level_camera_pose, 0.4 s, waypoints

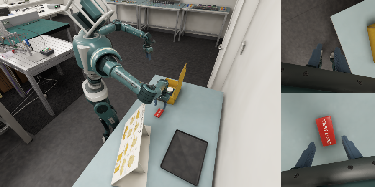R 142 854 829, -4 100 -6, -85 0 52, 63. L 70 707 1329, 10 99 5, 46 0 -89, 30. Base. Camera 926, -1 66 75, 100 1 0
R535713457496600494415500552063 L518677582510599505546500411030 B500500500

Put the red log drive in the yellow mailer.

R535730455496600494415500553068
